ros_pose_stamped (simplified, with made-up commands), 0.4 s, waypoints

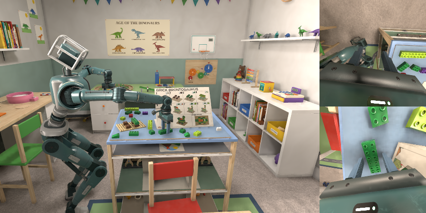R 602 -419 29, -1 0 -100, -12 99 0, 54. L 328 251 132, -1 1 -100, 87 -50 -1, 54. Base. Camera 114 -1513 584, 36 88 -31, 93 -38 0
right_pose: {position: {x: 0.6019, y: -0.4195, z: 0.0292}, orientation: {x: 0.060, y: -0.998, z: 0.001, w: 0.005}}
right_gripper: {position: 0.0544}
left_pose: {position: {x: 0.3281, y: 0.2507, z: 0.1323}, orientation: {x: -0.865, y: -0.502, z: 0.002, w: 0.004}}
left_gripper: {position: 0.0544}
base: {forward: 0.0000, left: 0.0000, turn_left: 0.000}

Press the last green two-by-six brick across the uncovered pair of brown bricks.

right_pose: {position: {x: 0.6017, y: -0.4201, z: 0.0285}, orientation: {x: 0.060, y: -0.998, z: 0.001, w: 0.004}}
right_gripper: {position: 0.0144}
left_pose: {position: {x: 0.3285, y: 0.2517, z: 0.1313}, orientation: {x: -0.867, y: -0.499, z: 0.003, w: 0.003}}
base: {forward: 0.0001, left: 0.0001, turn_left: 0.000}
